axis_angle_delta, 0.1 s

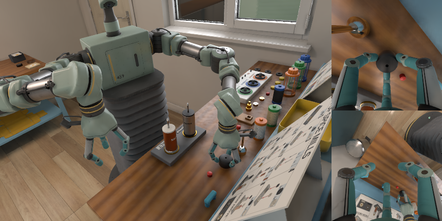R 516 -260 235, 0 0 -100, -43 90 0, 60, tips 0 -38 146, 33 19 146, -33 19 146. L 610 125 29, 0 1 -100, 100 -7 0, 46, tips 0 32 146, 27 -15 146, -27 -15 146. Base. Camera 1023 -326 680, -73 39 -56, 54 84 -11

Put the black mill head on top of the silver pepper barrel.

right position: 0.0 0.0 0.0; gripper: 6.1; thumb: 0.0 0.0 0.0; index: 0.0 0.0 0.0; middle: 0.0 0.0 0.0
left position: -1.1 -0.1 2.7; gripper: 3.1; thumb: 0.0 -1.0 -0.3; index: -1.3 0.7 -0.5; middle: 1.3 0.8 -0.4
base: 0.0 0.0 0.0
